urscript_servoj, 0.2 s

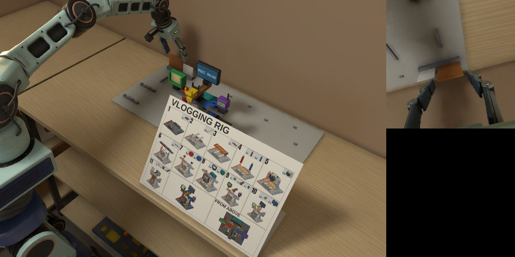R joints -19 79 -41 35 43 52 -5, 831 96 98, 39 0 -92, -1 100 -1, 84. Torso joints 420. Base. Camera -194 -740 912, 60 42 -69, 61 -79 5
servoj([-0.3330, 1.3734, -0.7182, 0.6025, 0.7582, 0.9076, -0.0849])
rq_move(100)
set_torso([0.420])
set_base([0.000, 0.000, 0.0000])

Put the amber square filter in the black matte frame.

servoj([-0.3320, 1.3768, -0.7161, 0.6013, 0.7590, 0.9033, -0.0853])
